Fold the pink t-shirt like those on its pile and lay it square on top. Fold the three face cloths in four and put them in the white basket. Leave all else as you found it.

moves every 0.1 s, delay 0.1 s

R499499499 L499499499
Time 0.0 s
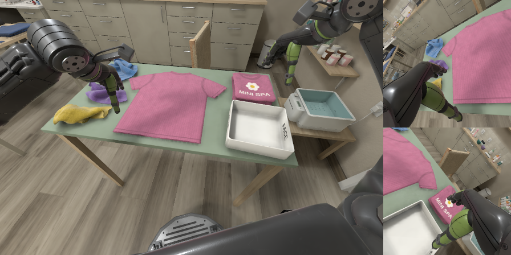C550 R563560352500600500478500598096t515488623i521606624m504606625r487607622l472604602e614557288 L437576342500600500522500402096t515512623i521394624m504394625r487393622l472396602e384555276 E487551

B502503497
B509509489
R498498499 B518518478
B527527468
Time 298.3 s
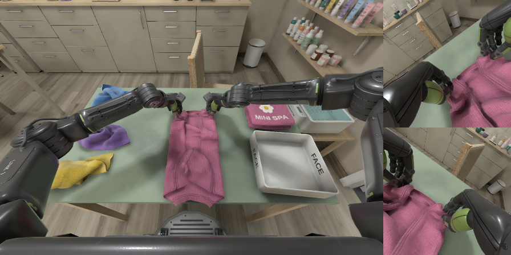C551 R517623366479598501483495598000t516544622i521559626m504559626r487552622l472554610e590545301 L482623367522598501478506403000t516456622i521442626m503445625r488449622l472447609e403579297 E500552

hold
R500499499
hold
R500498499 L500498499
R500493498 L500493499
R500486498501500500500e501491499 L500486498501500500500e497492502
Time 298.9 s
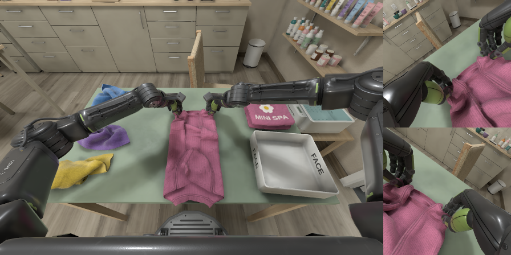C551 R517623366479598501483495598000t516544622i521559626m504559626r487552622l472554610e590545301 L482623367522598501478505403000t516456622i521442626m503445625r488449622l472447609e403579297 E500552

R499477497503501500500e502486497 L499477496502499500500l500501500
R499472495503501500500 L499472495503499500500
R500471494503500501500 L499470494503500499500
R500472493503500501500 L500471493503500499500
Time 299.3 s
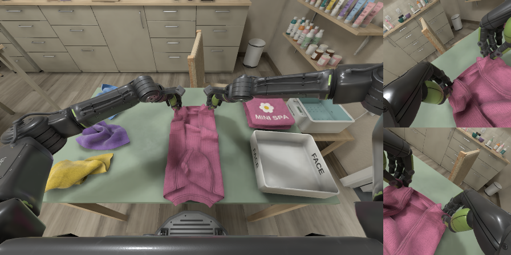C551 R517612365478598505484492598000t516544622i521559626m504559626r487552622l472554610e591539299 L482613366522597504479509403000t516456622i521442626m503445625r488449622l472448609e401574298 E500552

R500473490504501501500 L500473489504499499500
R500474486505501501500 L499474486505499499500
R499475482505501501500e510491491 L499475482504499499500m501504498
R499476479505501501500e510490490 L500476479504499499500
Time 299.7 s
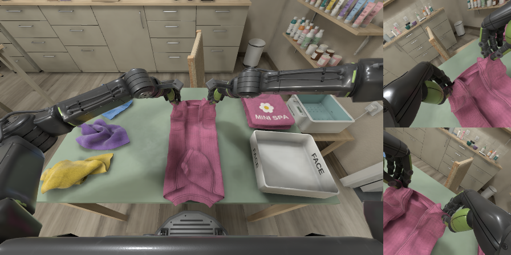C551 R517601360477597512485485598000t516544622i521559626m504559626r487552622l472554610e596536295 L481601361524597510480515403000t516456622i521442626m503445625r488449622l472448609e398571297 E500552

R500478478505501501500 L500478478505499499500
R500480477505501501500 L500480477506499499500
R499481476506501501500 L500481476506499499500e490495494
R499483476506501501500 L500484476506499499500e492495495
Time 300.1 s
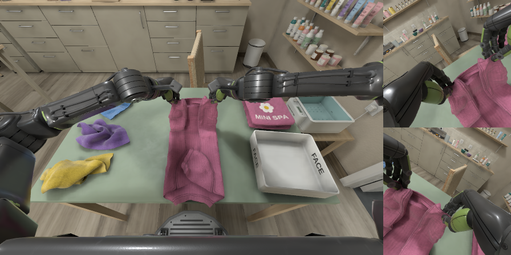C551 R517592351476595520487477596000t516544622i521559626m504559626r487552622l472554610e601532291 L481592352525595519482524404000t517456622i521442626m504445625r488449622l472448609e394569295 E500552

R499487480505501501500 L499488481505499499500
R500492486503501501500 L500492486503499499500
R500496493 L500496493
hold
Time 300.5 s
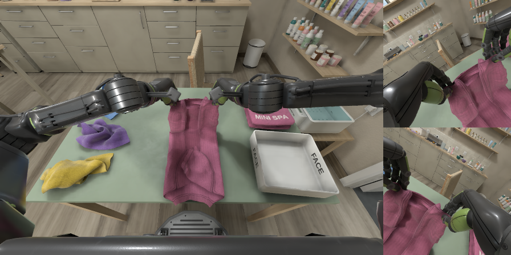C551 R517587344475593526489470595000t516544622i521559626m504559626r487552622l472554610e604532288 L481587345526593525484530406000t516456622i521442626m504445625r488449622l472448609e391568293 E500552

R500500499500500500500 L499499499
hold
hold
hold
hold
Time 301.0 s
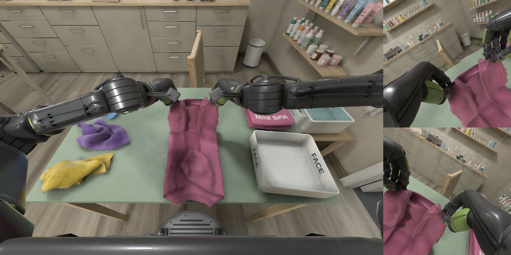C551 R517588344475593526489470595000t516544622i521559626m504559626r487552622l472554610e604532288 L481587345526593525484530406000t516456622i521442626m504445625r488449622l472448609e391568293 E500552

B496500500
B484500500
L500498497501500500500 B469500500
B456500500
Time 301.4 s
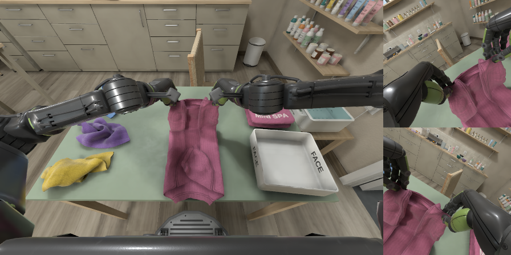C552 R517588343475593526489471595000t516544622i521559626m504559626r487552622l472554610e604532287 L481588344526593524484529406000t516456622i521442626m504445625r488449622l472448609e391568292 E500552

L500496493 B447500500
B442500500
B443500500
B449500500
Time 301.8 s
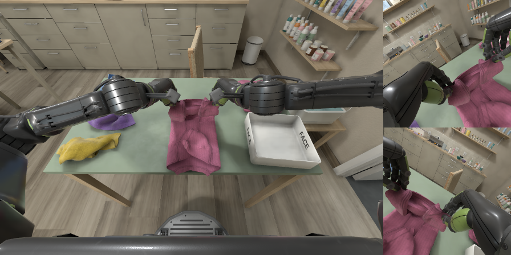C551 R517587343475593527489470595000t516544622i521559626m504559626r487552622l472554610e604532288 L481587344526593526484531406000t516456622i521442626m504445625r488449622l472448609e391568293 E500552

R500501503500500500500 B458500500
B470500500
B484500500
hold
